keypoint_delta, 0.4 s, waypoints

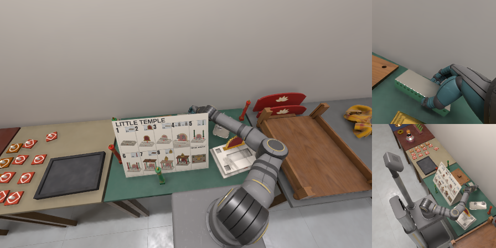R 23 688 619, -41 91 9, -2 -10 99, 39, tips 13 11 104, 18 62 105, 4 62 105. Base. Camera 718, 0 78 63, 100 0 0

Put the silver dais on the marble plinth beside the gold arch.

R499486500502499514502501486t501520496i499486497m500493498 B500500500
